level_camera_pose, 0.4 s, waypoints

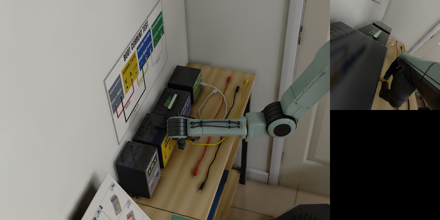R -33 1352 1199, -9 99 5, 46 0 89, 0, tips 22 44 128, 25 66 131, 8 54 76, -13 51 67. Base. Camera 1389, -6 70 72, 100 8 0
R492838550491599505546500589000t500500500i500500500m500500500r500500500 B500500500

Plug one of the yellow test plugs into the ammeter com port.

R489838551491599505547500588000t502521488i505477484m500499501
